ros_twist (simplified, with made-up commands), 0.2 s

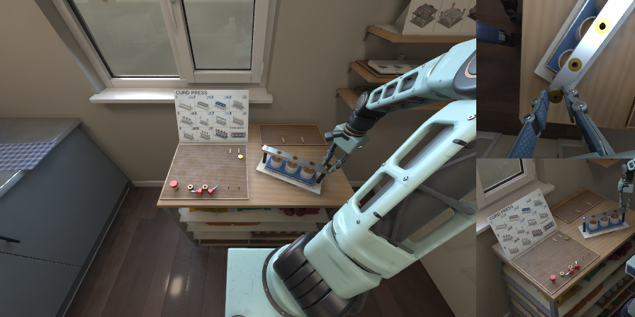R 420 -250 1036, 1 0 -100, 92 38 1, 28. Base. Camera -2 136 1561, 65 0 -76, 1 -100 0

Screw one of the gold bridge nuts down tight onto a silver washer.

twist: {linear: {x: 0.000, y: 0.000, z: 0.000}, angular: {x: 0.00, y: 0.00, z: 0.00}}
gripper: {position: 0.015}
cmd_vel: {linear: {x: 0.000, y: 0.000}, angular: {z: 0.00}}
